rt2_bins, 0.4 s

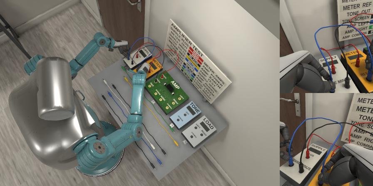R 536 116 85, -6 53 -84, 99 12 0, 0, tips 16 38 125, 16 55 125, 6 44 69. L 535 238 85, 8 -53 -85, -99 -13 -1, 0, tips 16 -35 125, 17 -52 126, 7 -44 69. Base. Camera 156 -425 1348, 21 30 -93, 81 -58 0

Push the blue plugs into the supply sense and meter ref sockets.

0 127 126 120 128 128 128 255 128 127 128 128 130 129 128 128 125 126 129 121 128 129 128 255 128 125 127 128 130 127 128 127 126 128 128 128
